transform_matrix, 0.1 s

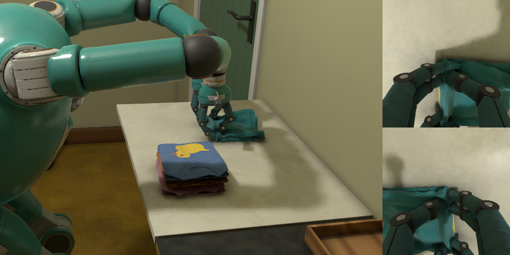R 545 -16 805, 10 1 -100, -99 8 -10, 0, tips 0 -9 142, 12 8 145, -12 9 145. L 552 87 805, 10 0 -100, 99 -7 10, 0, tips 0 8 143, 12 -8 145, -12 -9 145. Base. Camera 135 -1285 1418, 24 88 -41, 97 -23 6
right matrix: -0.079 -0.992 0.099 0.545 -0.997 0.080 0.006 -0.016 -0.014 -0.099 -0.995 0.805; gripper: 0.000; thumb: 0.000 -0.009 0.142; index: 0.012 0.008 0.145; middle: -0.012 0.009 0.145
left matrix: 0.065 0.993 0.095 0.552 0.998 -0.066 0.000 0.087 0.006 0.095 -0.995 0.805; gripper: 0.000; thumb: 0.000 0.008 0.143; index: 0.012 -0.008 0.145; middle: -0.012 -0.009 0.145
base: 0.000 0.000 0.000

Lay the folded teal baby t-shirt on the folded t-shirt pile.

right matrix: -0.079 -0.992 0.097 0.546 -0.997 0.079 -0.002 -0.016 -0.006 -0.097 -0.995 0.811; thumb: 0.000 0.009 0.132; index: 0.012 -0.008 0.137; middle: -0.012 -0.007 0.137
left matrix: 0.068 0.993 0.096 0.553 0.998 -0.068 -0.002 0.088 0.004 0.096 -0.995 0.810; thumb: 0.000 -0.012 0.132; index: 0.012 0.009 0.137; middle: -0.012 0.008 0.137
